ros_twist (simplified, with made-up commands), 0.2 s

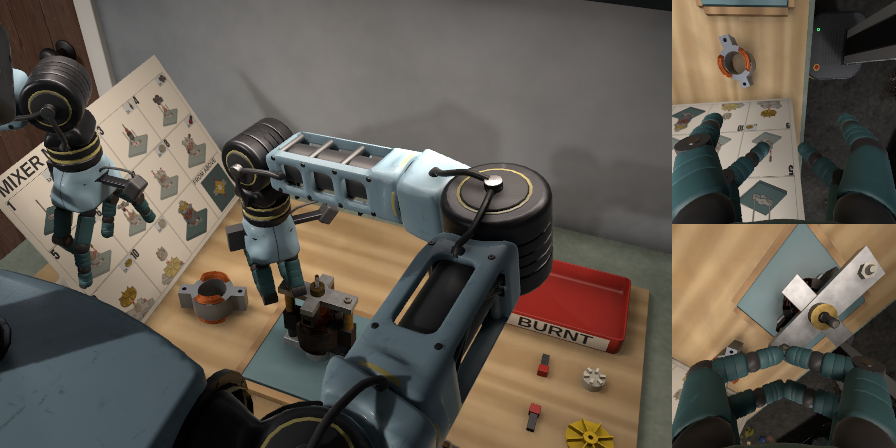R 446 -23 144, 1 0 -100, -76 -64 0, 0, tips 19 -8 109, 19 9 109, -19 6 108, -19 -5 108. L 392 195 211, 0 -1 -100, -100 6 0, 112, tips 19 64 132, 19 -71 129, -19 -24 131, -19 24 131. Base. Camera -116 -324 780, 72 27 -64, 34 -94 -1

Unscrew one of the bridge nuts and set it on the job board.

right_twist: {linear: {x: -0.008, y: -0.011, z: 0.000}, angular: {x: 0.02, y: 0.00, z: 0.70}}
right_gripper: {position: 0.000}
right_thumb: {thumb_x: 0.000, thumb_y: 0.005, thumb_z: -0.005}
right_index: {index_x: 0.000, index_y: -0.005, index_z: -0.005}
right_middle: {middle_x: 0.000, middle_y: 0.000, middle_z: 0.000}
right_ring: {ring_x: 0.000, ring_y: 0.003, ring_z: -0.005}
left_twist: {linear: {x: 0.000, y: 0.000, z: 0.000}, angular: {x: 0.00, y: 0.00, z: 0.00}}
left_gripper: {position: 0.112}
left_thumb: {thumb_x: 0.000, thumb_y: 0.000, thumb_z: 0.000}
left_index: {index_x: 0.000, index_y: 0.000, index_z: 0.000}
left_middle: {middle_x: 0.000, middle_y: 0.000, middle_z: 0.000}
left_ring: {ring_x: 0.000, ring_y: 0.000, ring_z: 0.000}
cmd_vel: {linear: {x: 0.000, y: 0.000}, angular: {z: 0.00}}
